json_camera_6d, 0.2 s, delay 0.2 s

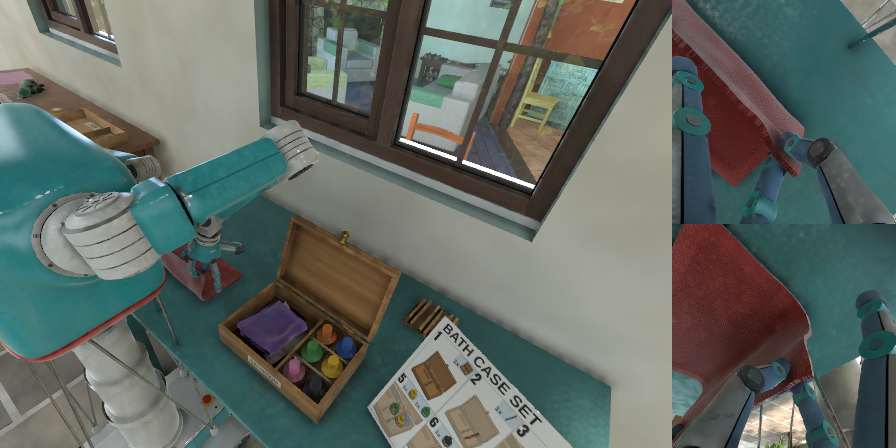R -378 133 917, -36 75 55, -55 31 -78, 0, tips 0 -2 124, 76 0 122, 0 10 125, -75 0 122. L -554 41 1011, -4 92 39, -57 30 -76, 0, tips 0 5 124, 85 0 118, 0 -4 127, -83 0 119. Base. Camera 811, 10 -78 -61
{"right": {"position": [-0.378, 0.133, 0.917], "rotation": [0.755, 0.582, -0.304, -0.550, 0.308, -0.776], "gripper": 0.000, "thumb": [0.000, -0.002, 0.124], "index": [0.076, 0.000, 0.122], "middle": [0.000, 0.010, 0.125], "ring": [-0.075, 0.000, 0.122]}, "left": {"position": [-0.554, 0.041, 1.011], "rotation": [0.819, 0.258, -0.513, -0.573, 0.299, -0.763], "gripper": 0.000, "thumb": [0.000, 0.005, 0.124], "index": [0.085, 0.000, 0.118], "middle": [0.000, -0.004, 0.127], "ring": [-0.083, 0.000, 0.119]}, "base": [0.000, 0.000, 0.000]}

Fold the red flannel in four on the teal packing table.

{"right": {"position": [-0.361, 0.125, 0.942], "rotation": [0.762, 0.551, -0.340, -0.519, 0.205, -0.830], "gripper": 0.000, "thumb": [0.000, 0.023, 0.105], "index": [0.076, 0.000, 0.122], "middle": [0.000, -0.026, 0.096], "ring": [-0.075, 0.000, 0.122]}, "left": {"position": [-0.538, 0.034, 1.036], "rotation": [0.825, 0.292, -0.483, -0.546, 0.193, -0.815], "gripper": 0.000, "thumb": [0.000, -0.021, 0.106], "index": [0.085, 0.000, 0.118], "middle": [0.000, 0.036, 0.096], "ring": [-0.086, 0.000, 0.117]}, "base": [0.000, 0.000, 0.000]}
